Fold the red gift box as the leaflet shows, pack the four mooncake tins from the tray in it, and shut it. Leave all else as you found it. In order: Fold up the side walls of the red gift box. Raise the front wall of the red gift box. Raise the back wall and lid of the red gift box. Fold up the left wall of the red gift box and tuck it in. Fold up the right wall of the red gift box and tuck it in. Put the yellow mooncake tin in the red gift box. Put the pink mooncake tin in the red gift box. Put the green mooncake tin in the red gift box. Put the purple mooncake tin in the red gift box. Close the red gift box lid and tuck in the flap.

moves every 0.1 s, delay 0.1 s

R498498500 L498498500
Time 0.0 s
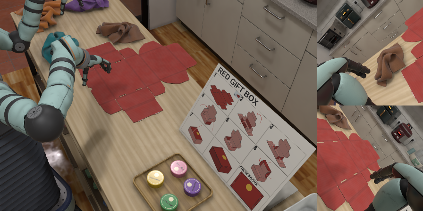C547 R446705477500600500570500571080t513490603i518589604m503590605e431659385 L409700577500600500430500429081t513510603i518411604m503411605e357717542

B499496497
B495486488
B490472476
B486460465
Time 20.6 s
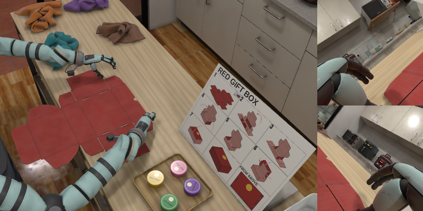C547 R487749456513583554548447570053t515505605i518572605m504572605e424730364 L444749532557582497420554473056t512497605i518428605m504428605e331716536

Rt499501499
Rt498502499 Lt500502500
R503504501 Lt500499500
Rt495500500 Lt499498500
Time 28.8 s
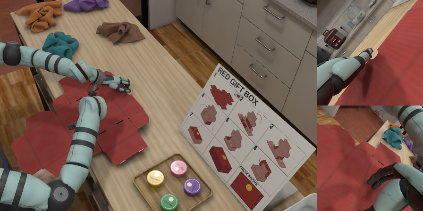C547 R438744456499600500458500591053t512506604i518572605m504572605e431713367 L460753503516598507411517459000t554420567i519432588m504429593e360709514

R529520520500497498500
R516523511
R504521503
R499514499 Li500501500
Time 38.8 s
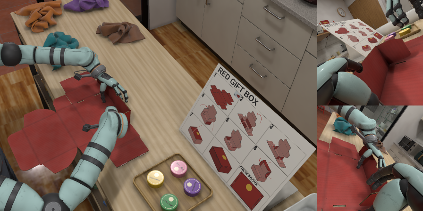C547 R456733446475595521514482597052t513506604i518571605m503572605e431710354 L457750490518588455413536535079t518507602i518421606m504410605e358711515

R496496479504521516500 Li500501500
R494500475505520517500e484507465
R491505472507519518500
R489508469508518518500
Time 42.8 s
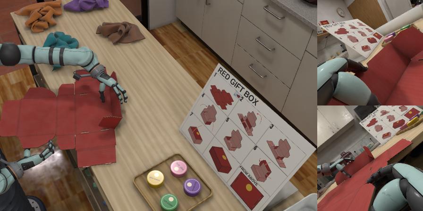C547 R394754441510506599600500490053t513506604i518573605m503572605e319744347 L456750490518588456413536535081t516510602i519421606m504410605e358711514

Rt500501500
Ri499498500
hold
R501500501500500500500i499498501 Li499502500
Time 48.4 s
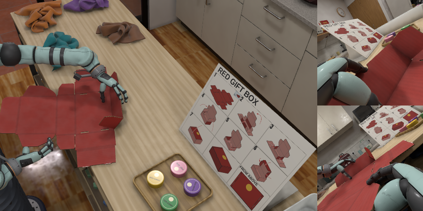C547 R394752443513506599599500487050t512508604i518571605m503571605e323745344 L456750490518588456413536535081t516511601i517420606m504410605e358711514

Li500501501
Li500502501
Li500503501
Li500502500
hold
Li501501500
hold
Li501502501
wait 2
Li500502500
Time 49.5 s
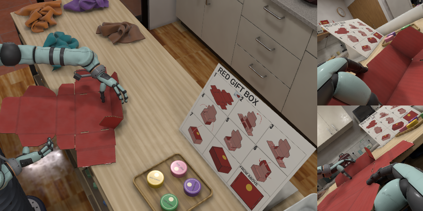C547 R394752443513506599599500487050t512508604i518571605m503571605e323745344 L456750490518588456413536535081t516511602i517419606m504410605e358711514

hold
Li500501500
hold
Li500501500
hold
hold
Li500502501
Li500503501
Li500503501
Li500502500
hold
hold
hold
hold
Li501501500
hold
hold
Li500502501
hold
Li500503501
hold
hold
Li500503500
Li500502500
hold
Li500503501
hold
hold
Li501502500
Lt494494501
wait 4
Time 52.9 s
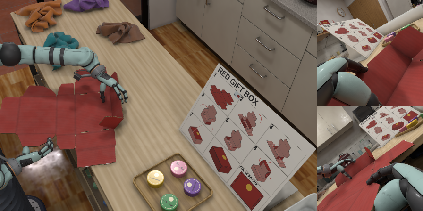C547 R394752443513506599599500487050t512508604i518571605m503571605e323745344 L456750490518588456413536535081t516511601i518420606m504410605e358711514

Li500502501
hold
R501500500500499500500
R503501493500491496500e529505476
R506503486499482491500e571506448
R508504480499477489500e613493434
R511502476500475488500e630471441 Li500503500
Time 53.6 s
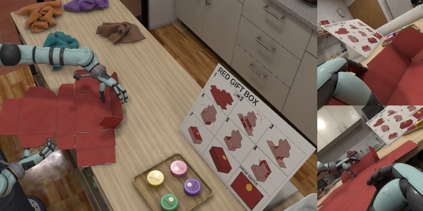C547 R394753440499507600600493501050t512508604i518571605m503572605e337747333 L456750490518588456413536535081t516511602i518419606m504410605e358711515

R518498468496478489500t500499500i500501500e610451454
R523495463490482489500 Li500501500
R523492469485489490500
R523492480483496491500
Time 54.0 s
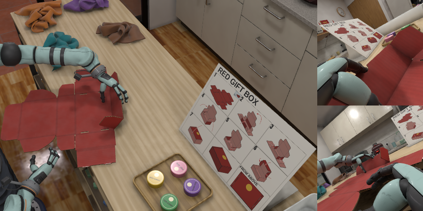C547 R400753426470517594592478534051t512507604i518571605m503572605e383728310 L457750490518588456413535535081t516512601i517420606m504410605e358711515

R520490490484499492500 Li500502500
R519492496484501492500
R519496498483503494500
R520502502481506497500 Li500503501
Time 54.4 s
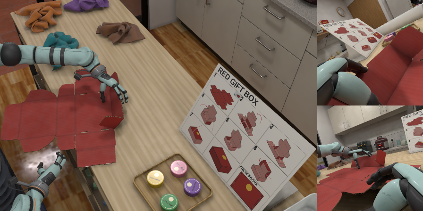C547 R408750420469543585587476543052t512507604i518572605m503572605e368732309 L457750490518588456413535535081t516512601i517420606m504410605e358711515

R519502505481505500500
R515503505482505503500 Li500504501
R511504505483504506500 Li500502500
R506503504488503505500
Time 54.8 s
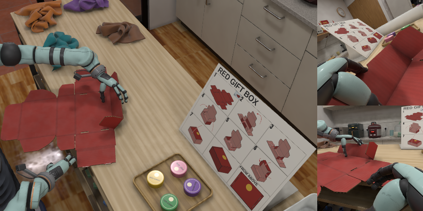C547 R416752421475564572590488542052t512507604i518572605m503572605e366742320 L457750490518588456413536535081t516512601i517420606m504410605e358711515

hold
R500500501498500501500 Li500501500
hold
R501499500500500500500
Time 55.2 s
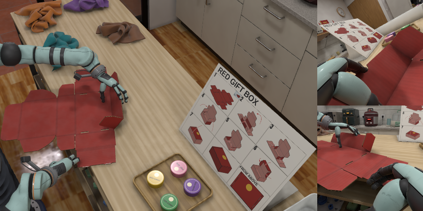C547 R418753421474571566592497540052t512507604i518572605m503572605e370744323 L457750490518588456413535535081t516511601i517421606m504410605e358711515

hold
R500499501
Li501502501
hold
Li501503501
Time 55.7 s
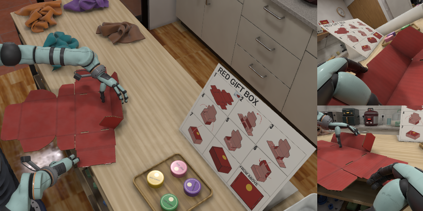C547 R418753421474571566592497540052t512507604i518572605m503572605e370744323 L457750490518588456413535535081t516511601i517420606m504410605e358711515

hold
hold
hold
Li500503500
Li500502500
hold
Li500503501
Li500504501
hold
Li500502500
hold
hold
Li500501500
hold
hold
hold
Li500502501
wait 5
Li500502500
hold
Li500501500
R501500501 Li500501500
R505499501 L499508499i500502500
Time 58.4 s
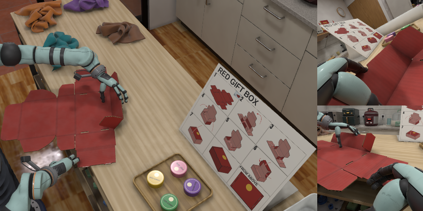C547 R418753421474571566592497540052t512507604i518572605m503572605e370744323 L457750490518588456413535535081t516512601i517420606m504410605e358711515

R510498502 L499506499
R516499500500502500500 L499505499i501502501
R521499498500504500500e506502506 Li501503501
R522499498500505500500m500503501e507503507 Li501503501
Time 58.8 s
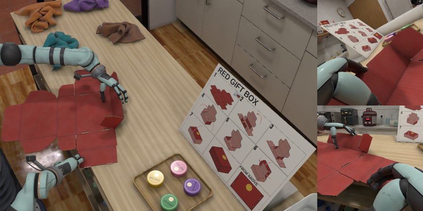C547 R423753421475570566592497538051t512507604i518572605m504569605e373743323 L457750490519588456413536535081t516510602i517419606m504410605e358711515

R522500498500505500500e508502506 Li501502500
R523500499500505500500m500506501e510501507
R523500500499505500500m499507501
R523500501499505500500m499508501 L498506498i501503501
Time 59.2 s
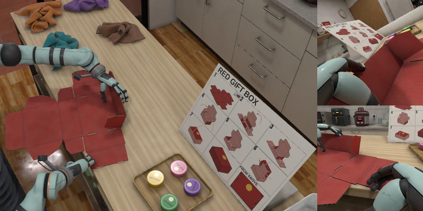C547 R433753420479570568595497532049t512507604i518572605m504566604e377744326 L457749490520587455414537534079t515506603i517419606m504410605e358712515

R523500502500505500500m498510501 Lt497500500
R523501503500505499500m498511501 Lt496501499i501504501
R521501504500505499500m498512501 Lt497502499i501505501
R513501503m499512501 Lt499503499
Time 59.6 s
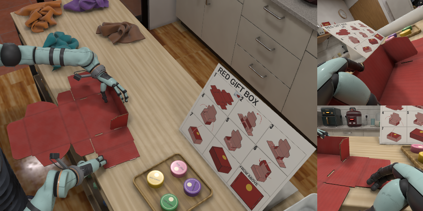C547 R443753421485571569597497525050t512507604i518572605m504568604e382745329 L457749490520587455414538534075t512502603i517419606m504410605e358712515

Rm499512501 Lt501504499i502504501
Lt498504499i502502500
Rm499512501 Li501503501
Rm499510501 Lt498503500
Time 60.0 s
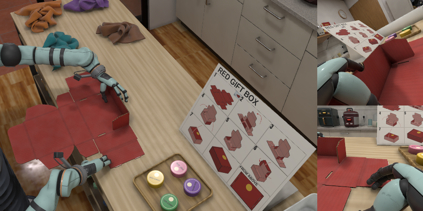C547 R445753421486571570597496523052t512507604i518572605m503572605e383745331 L457749490520587455414538535074t513502603i518422606m504410605e358712515

Lt497503500
Rm499510501 Li501501500
Li501500499
Rm499509501 Li501499499
Rm499509501 Lt497503499i501499500
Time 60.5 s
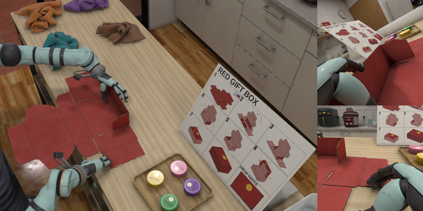C547 R445753421486571570597496523053t512507604i518572605m503573605e383745331 L457749490520587455414537535074t512502603i518422607m504410605e358712515

Lt498503499i501498500
Rm499508501
Lt498503500i500501500
Li500502501
Rm499507501 Li500501500
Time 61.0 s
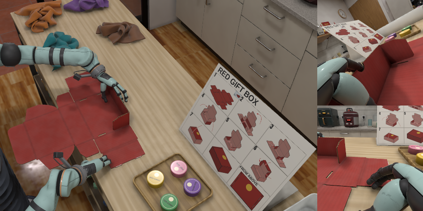C547 R445753421486571570597496523053t512507604i518572605m503573605e383745331 L457749490520587455414537535074t512502603i518420606m504410605e358712515

Lt496503499
Lt498503499
Rm499506501
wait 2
Lt499503499i501501500
Rm499506501
Lt499503500i501502501
Lt500503500
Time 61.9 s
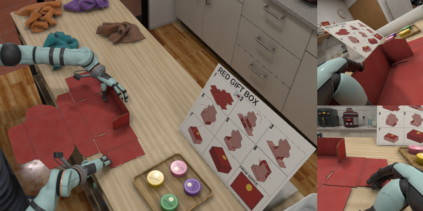C547 R446753421487571570597496523053t512507604i518572605m503573605e383745331 L457749490519587455414537535075t512502602i517421606m504410605e358712515

Rm499505501 Li501502501
Li501503501
Lt500503500i501502500
Lt501503500
hold
Li501500500
Rm499505501
Lt502503500
hold
Li500501500
hold
Lt502504500
Rm499504500 Lt503504500
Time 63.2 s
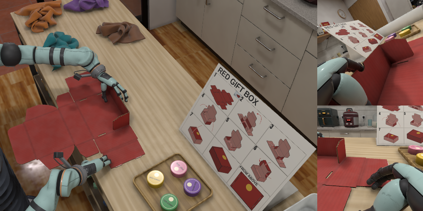C547 R446753421487571570597496523052t512507604i518572605m503573606e383745331 L457749490519587455414537535074t513502603i517421606m504410605e358712515

hold
hold
Rm499504501
hold
Lt503504500i500501501
hold
Lt504504500i500502501
Li501503500
Li501502500
Li501501500
Rm499503501
Li501500500
hold
Lt504504500
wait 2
R500500499500492501500 L498508497
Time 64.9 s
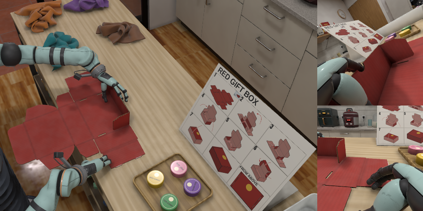C547 R446753421487571570597496523052t512507604i518572605m503572605e383745331 L457749490519587455414537535075t513502604i517420606m504410605e358711515

R501498496500484501500 L498510497t504504499
R501496493500481501500e524476482 Lt504504499
R497494490502483502500m500502500e516480485
R483497484508491504500m501499499 Lt504504500i501502501
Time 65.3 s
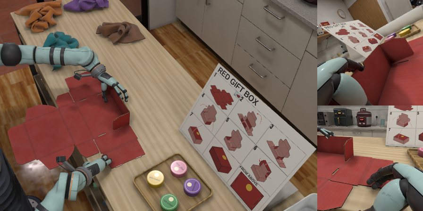C547 R446752419474571566591497540053t512507604i518572605m503575606e390738325 L457749490519587456414537535075t515502603i518420606m504410605e358711515

R468501479514501507500m501497499
R460503479518508509500 Lt502503500
R458507483521512510500e427515494 Li500502500
R462516489522513511500e425517507 Lt500503500i500501500
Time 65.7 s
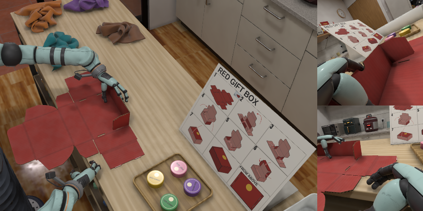C547 R434752412467555577591497542053t512507604i518572605m503573605e375738317 L457750490519588456414537536076t517503603i518419606m504410605e358711515

R466523494522512511500e430515519
R472524501520511509500e439514530 Lt500503500
R476521510517510507500
R476515525513508504500e462510536 Lt499503500
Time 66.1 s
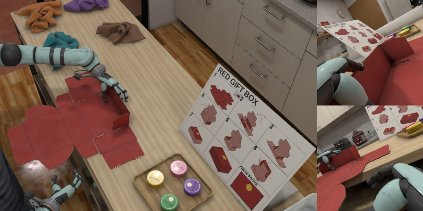C547 R419760410478523595597500523052t512507604i518572605m504572605e345745325 L457749490519587455414537535076t516502603i518419606m504410605e358711515

R473509539510507502500e475507529 Lt498503500
R473503545506505501500e488504517
R476499543503503501500e499503508
R485497526e502502503 Lt497503500
